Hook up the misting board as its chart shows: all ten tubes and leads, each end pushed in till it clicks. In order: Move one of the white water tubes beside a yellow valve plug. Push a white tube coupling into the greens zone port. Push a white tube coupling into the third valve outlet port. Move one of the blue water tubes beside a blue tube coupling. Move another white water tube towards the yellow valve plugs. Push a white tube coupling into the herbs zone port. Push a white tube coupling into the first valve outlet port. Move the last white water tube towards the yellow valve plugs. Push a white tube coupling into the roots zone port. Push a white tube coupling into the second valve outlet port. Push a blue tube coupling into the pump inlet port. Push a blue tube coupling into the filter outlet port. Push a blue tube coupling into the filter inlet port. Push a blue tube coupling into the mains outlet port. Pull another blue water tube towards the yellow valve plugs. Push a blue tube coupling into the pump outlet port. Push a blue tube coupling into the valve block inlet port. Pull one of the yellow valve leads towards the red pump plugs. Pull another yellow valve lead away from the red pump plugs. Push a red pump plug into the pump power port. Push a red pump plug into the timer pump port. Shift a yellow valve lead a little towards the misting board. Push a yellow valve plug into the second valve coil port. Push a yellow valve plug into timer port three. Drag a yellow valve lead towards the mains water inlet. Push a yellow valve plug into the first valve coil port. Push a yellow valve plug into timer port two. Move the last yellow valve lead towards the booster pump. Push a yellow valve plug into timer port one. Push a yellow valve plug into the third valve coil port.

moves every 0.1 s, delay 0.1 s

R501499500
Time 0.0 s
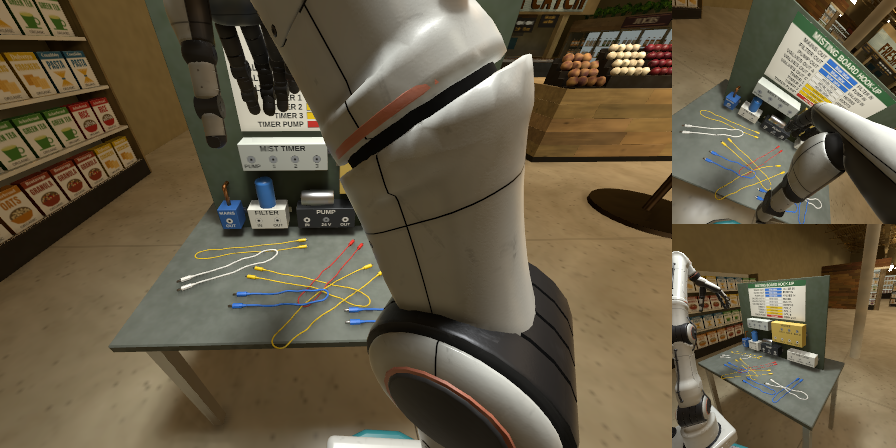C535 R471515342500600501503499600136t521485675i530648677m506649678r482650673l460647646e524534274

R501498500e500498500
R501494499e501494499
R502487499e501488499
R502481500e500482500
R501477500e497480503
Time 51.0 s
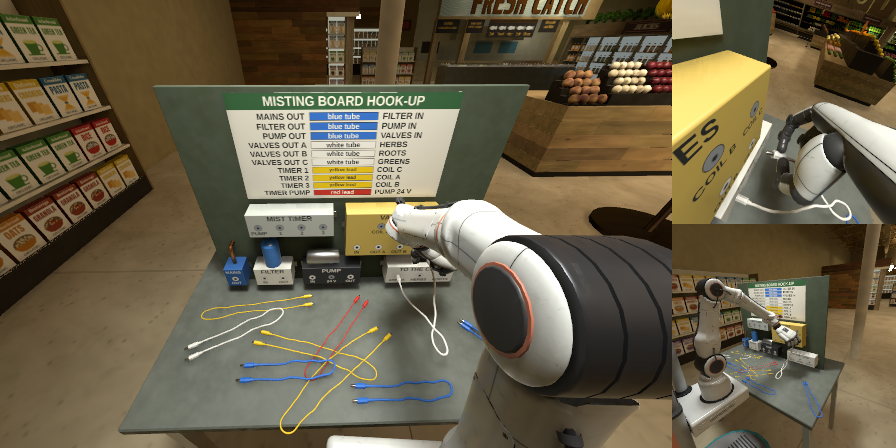C535 R577640398499594535600500504000t523551655i529579658m509565587r485562578l468560571e544533279

R501499499r500499501l501500501
hold
hold
hold
hold
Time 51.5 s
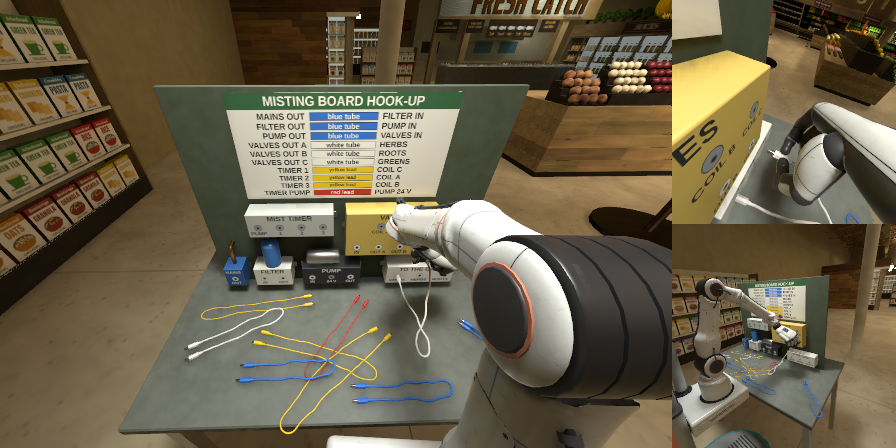C535 R577639398499594535600500504000t524550655i527579658m509565588r485561579l468560572e544533279

hold
hold
hold
hold
hold
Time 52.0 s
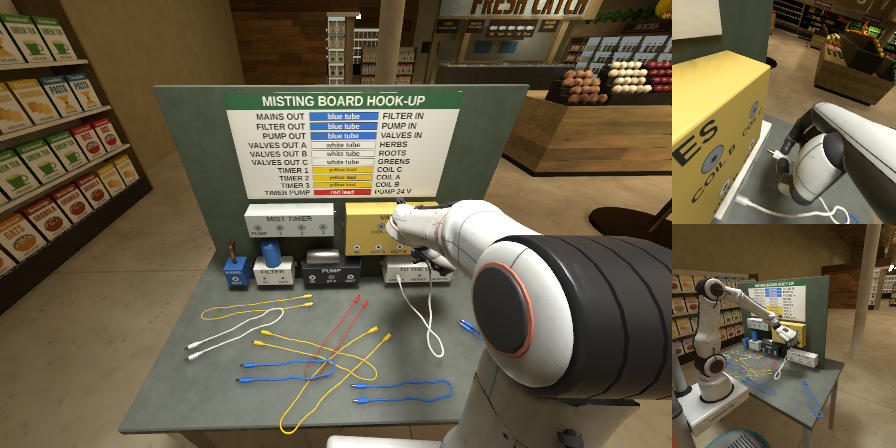C535 R577639398499594535600500504000t524550655i527579658m509565588r485561579l468560572e544533279

hold
hold
hold
hold
hold
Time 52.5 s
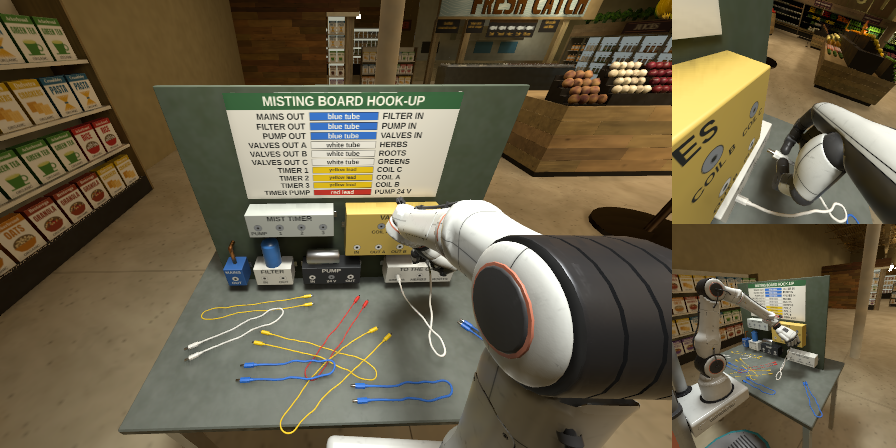C535 R577639398499594535600500504000t524550655i527579658m509565588r485561579l468560572e544533279

hold
hold
hold
hold
Rt503513494i501490495m500499501
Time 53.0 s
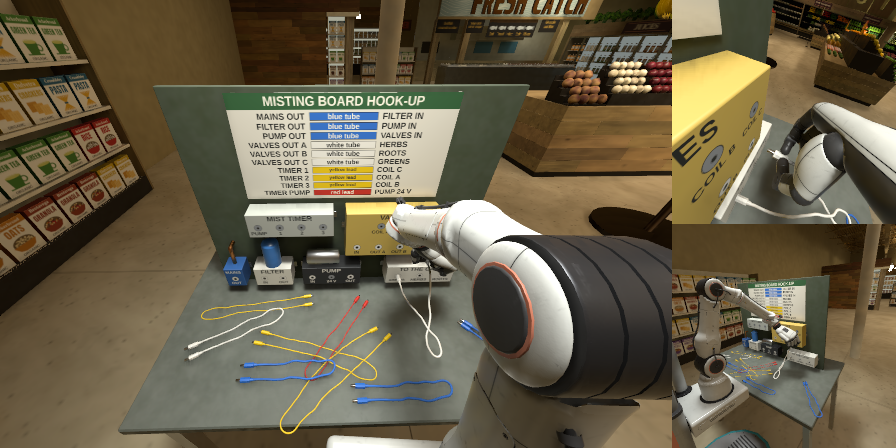C535 R577639398499594535600500504000t524550655i527579658m509565588r485561579l468560572e544533279

hold
hold
hold
hold
hold
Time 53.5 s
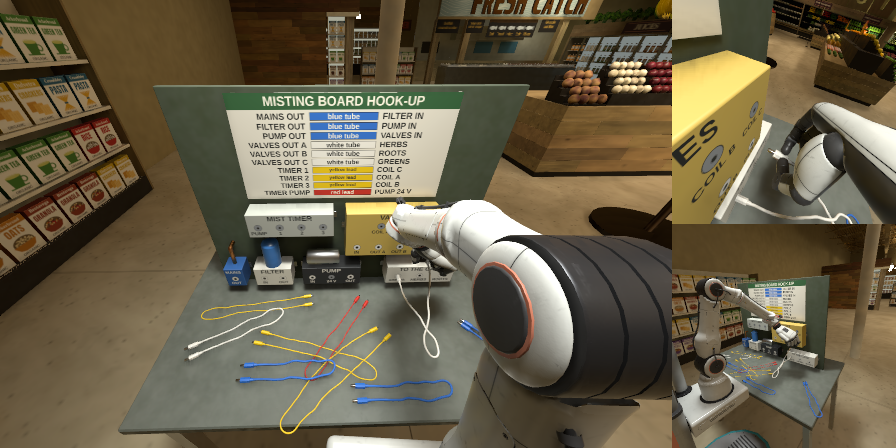C535 R577639398499594535600500504000t524550655i526579658m509564589r485561579l468560572e544533279

hold
hold
hold
hold
hold
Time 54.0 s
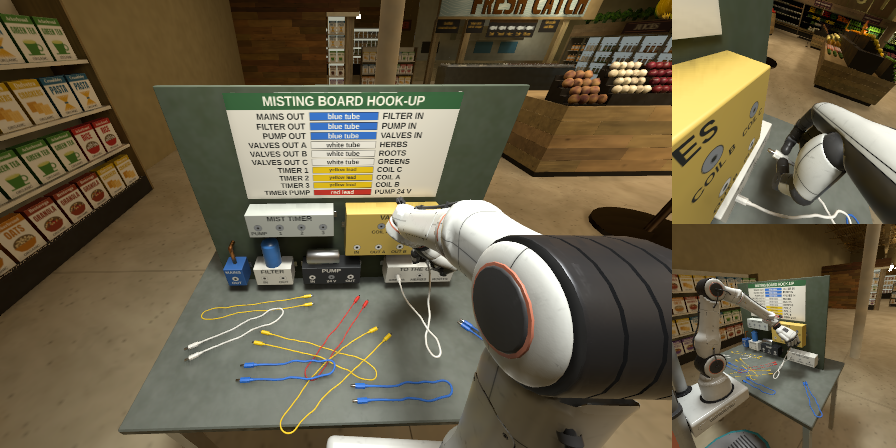C535 R577639398499594535600500504000t524550655i526579658m509564589r485561579l468560572e544533279

hold
hold
hold
hold
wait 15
R500501509501499500500
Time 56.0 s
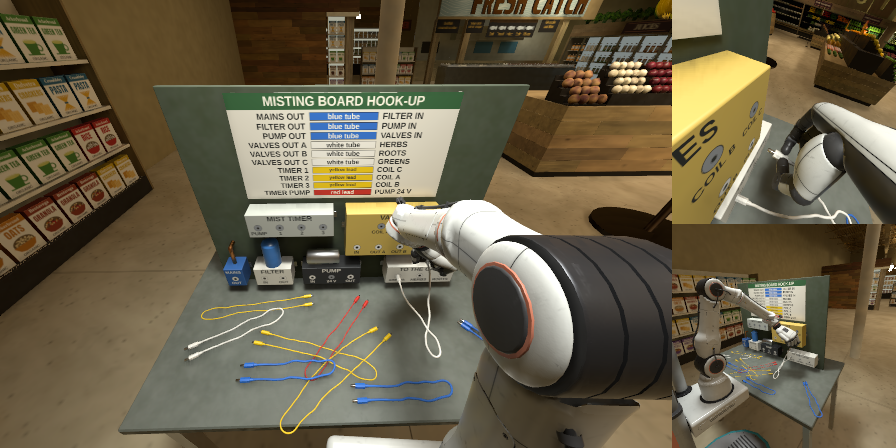C535 R577639398499594535600500504000t524550655i526579658m509564589r485561579l468560572e544533279

R500503518502498500500
R500502518
R500499512501500500500t504515492i502488494
R500498507i502489494
R500499505t504513493i502491495
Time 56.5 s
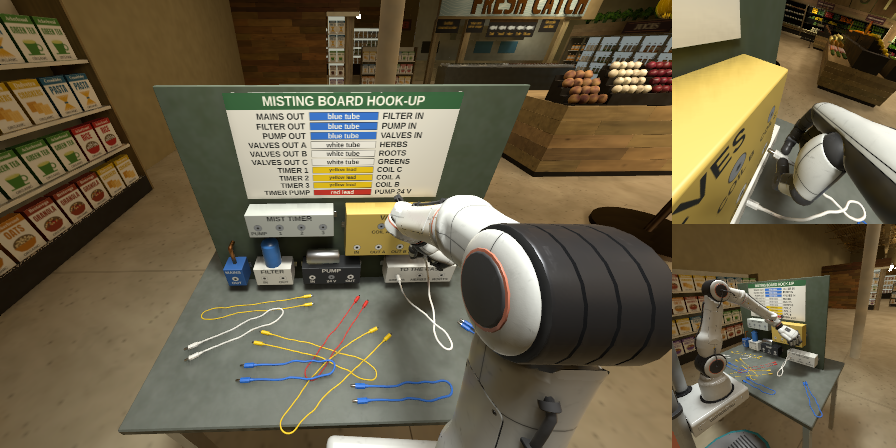C535 R577640405498593537600500505000t525550655i526579658m509564589r485561579l468560572e544535285

R500500504t503513493
R500499503
Rt503514493i502489494
Rt503516492i502487493
Rt504518490i503485491
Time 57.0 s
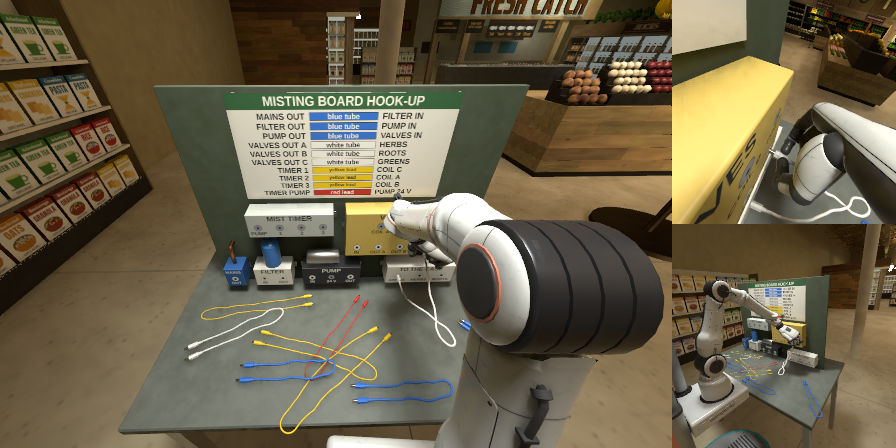C535 R577641407498593537600500505000t525551655i526579657m509564589r485561579l468560572e544535286

Rt504521489i503483490
Rt504523487i504481488
Rt503523487i499477485
R498497502i497476483
Rt507522487i503477486
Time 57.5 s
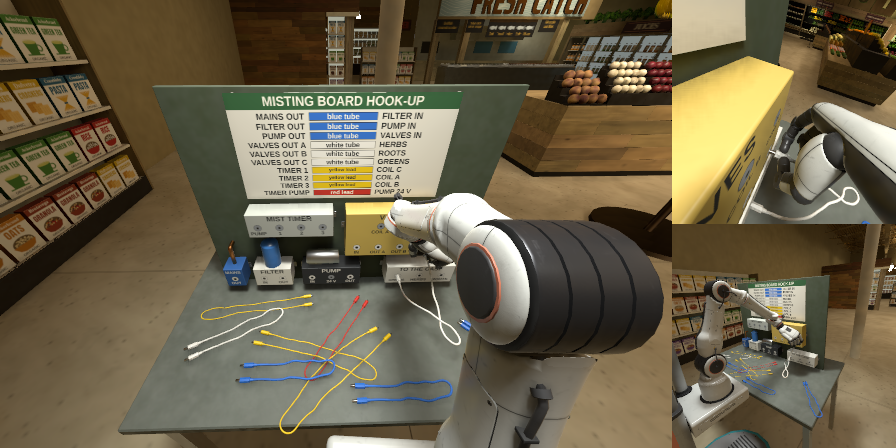C535 R577640407498593537600500505000t523552655i527580658m509564589r485561579l468560572e544535286

R500499500i503478487
R500497500i504478486
R500496502t507523486
R500497504499501500500
R499498505499503500500
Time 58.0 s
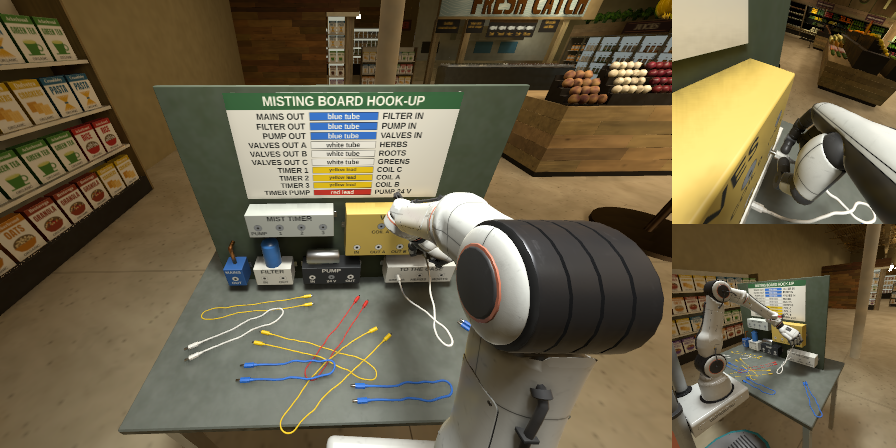C535 R577640408498593536600500505000t523552655i526579658m509564589r485561579l468560572e544535287

R499499507499504500500
R499498509499504500500
R500499510500503500500
R500499510500502500500t505522488i505477485
R500499511
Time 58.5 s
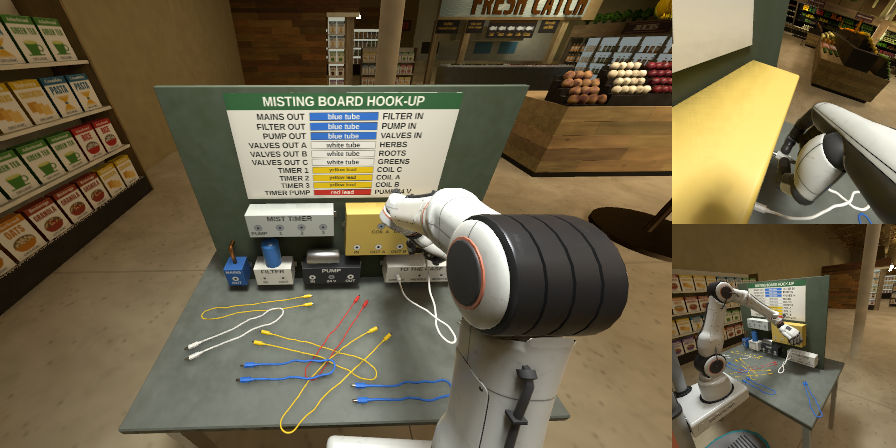C535 R577640410501594535600500498000t522552654i526579657m509564589r485561579l468560572e543537292

hold
R500499509500500500500
hold
hold
R500499510
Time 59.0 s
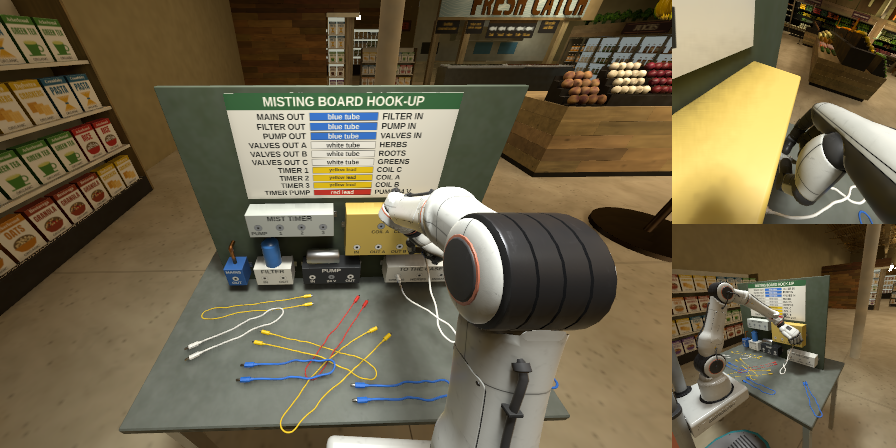C535 R577640411501594535600500497000t519552654i526580658m509564589r485561579l468560572e543537292

hold
R500499510
hold
hold
hold
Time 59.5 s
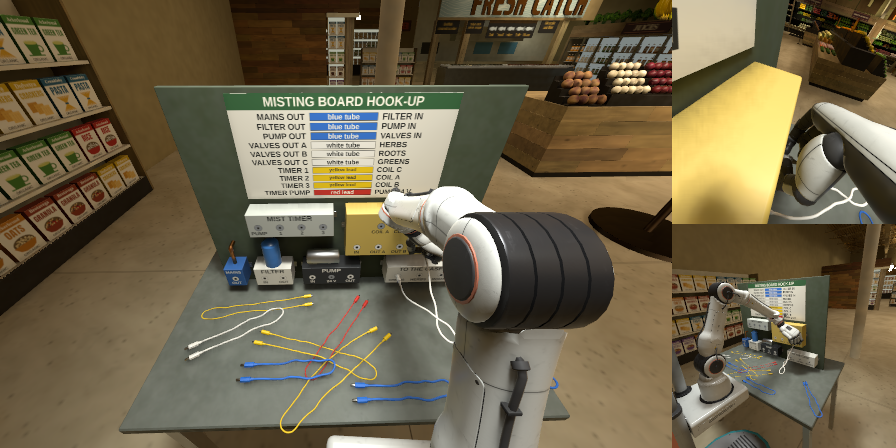C535 R577640411501594535600500497000t518552654i526580658m509564589r485561579l468560572e543537293

R500499504
R501499500500500500500t507517492i504482489
R501500499t502506498i501493497
Rt499500500i500501500
Rt500499500
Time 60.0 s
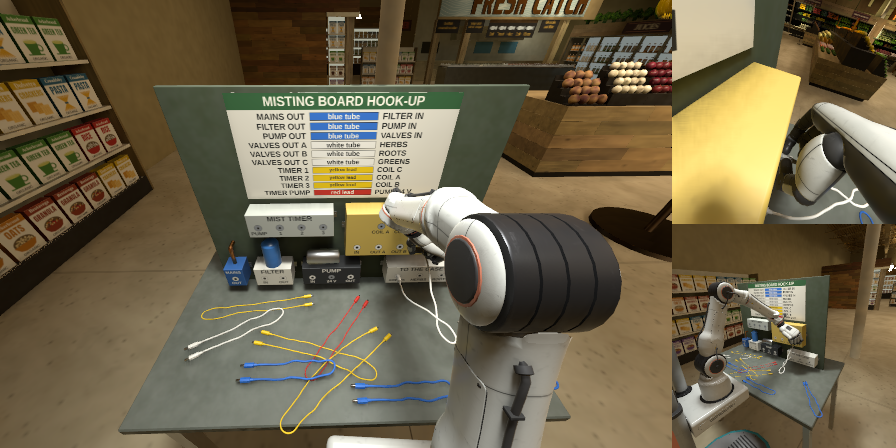C535 R577639410501594535600500497000t518552654i526580658m509564589r485561579l468560572e543537291

Rt500498500i500502500
Rt500497500i500502500
Rt501494500i499507499m500499503r500499502l500499502
Rt504491501i499509499m500499508l502496504
Rt505495500i499505499m500498510r500497508l501498505
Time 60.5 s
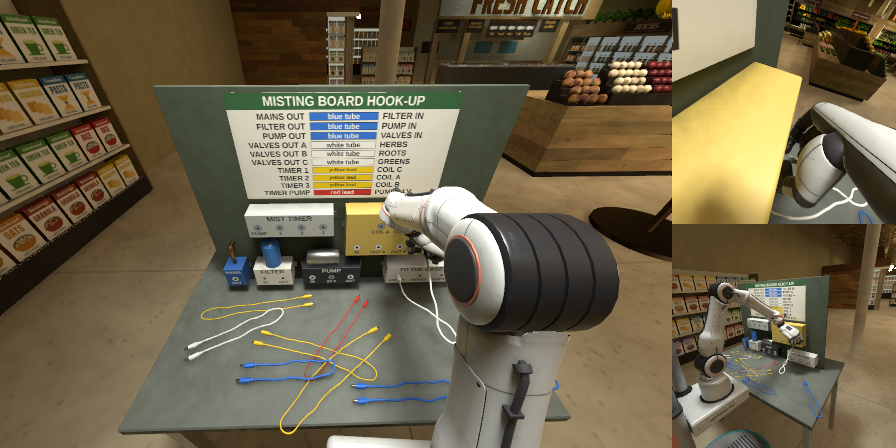C535 R577640410501594535600500497007t518546654i525586657m509563591r486561580l468559573e543537291

Rt504500501m500499510r500498505l501498508
Ri500499500m500500508r500498509l501499507
R500499499t502502500m500500503r500499507l501499506
Rm500501503r500498504
Rr500500502
